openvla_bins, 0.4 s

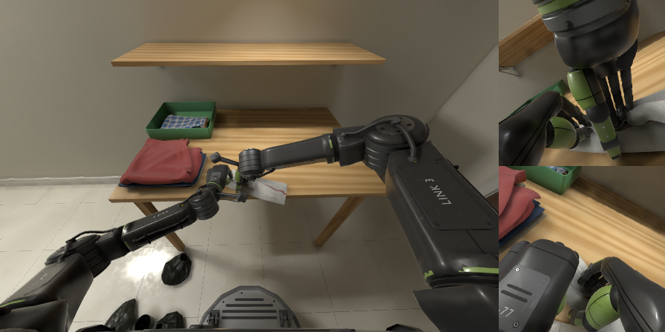R -40 70 644, -22 75 62, 10 -62 78, 42, tips 15 18 125, 21 75 125, 4 75 125, -12 75 122, -27 78 109. L -83 51 669, 14 24 96, 3 97 -24, 0, tips 16 -43 125, 24 -54 127, 3 -45 125, -13 -47 122, -28 -49 110. Base. Head 0 46. Camera 533, 0 -70 -72

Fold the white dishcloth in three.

128 128 128 128 128 128 114 128 128 128 128 128 128 128 128 128 128 128 128 128 128 128 128 124 129 128 128 128 0 128 128 128 128 128 128 128 128 128 128 128 128 128 128 128 128 128 128 128 128
